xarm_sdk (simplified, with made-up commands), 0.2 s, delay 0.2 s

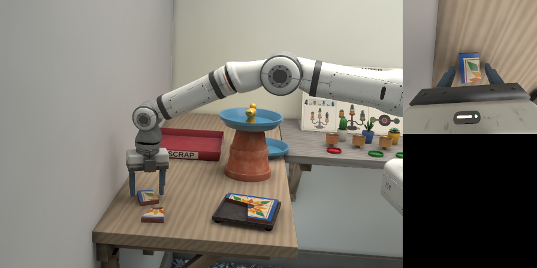R 767 -252 26, 1 -7 -100, -98 -20 0, 70. Camera 730 1121 597, -8 -96 -28, -100 7 3
arm.set_servo_cartesian([766.9, -252.3, 25.6, 179.9, -4.0, -78.6])
arm.set_gripper_position(544)

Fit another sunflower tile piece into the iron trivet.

arm.set_servo_cartesian([767.1, -252.3, 19.9, 179.9, -4.0, -78.2])
arm.set_gripper_position(447)
